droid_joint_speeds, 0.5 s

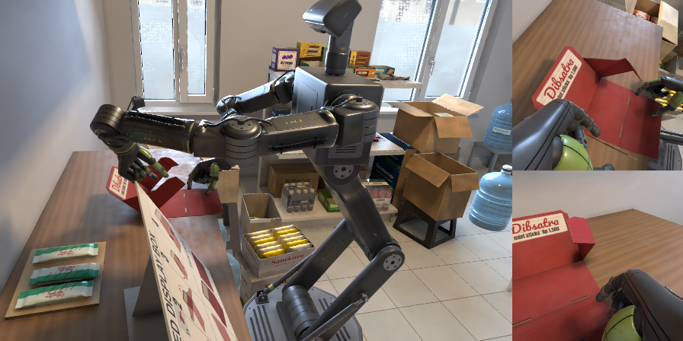R joints 59 36 -102 128 -1 -91 153, 417 -61 14, 41 50 -76, 77 -63 1, 36, tips 18 13 124, 16 83 125, 6 44 73, -10 41 65, -21 40 59. L joints 84 14 -73 35 106 -100 -11, 539 108 152, -73 -3 -69, -49 72 49, 25, tips 15 -19 124, 15 -74 125, 6 -43 74, -9 -40 66, -21 -39 59. Torso joints 442. Base. Camera 500 1037 597, -22 -88 -42, -98 21 7

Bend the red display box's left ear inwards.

[0.00, 0.00, 0.00, 0.00, 0.00, 0.00, 0.00, 0.59, 0.000, 0.000, 0.000, 0.000, 0.000, 0.000, 0.000, 0.000, 0.000, 0.000, 0.000, 0.000, 0.000, 0.000, 0.000, 0.01, -0.05, 0.02, -0.07, 0.01, -0.04, -0.08, 0.74, 0.000, 0.000, 0.000, 0.000, 0.000, 0.000, 0.000, 0.000, 0.000, 0.000, 0.000, 0.000, 0.000, 0.000, 0.000, 0.000, 0.000, 0.000, 0.000]
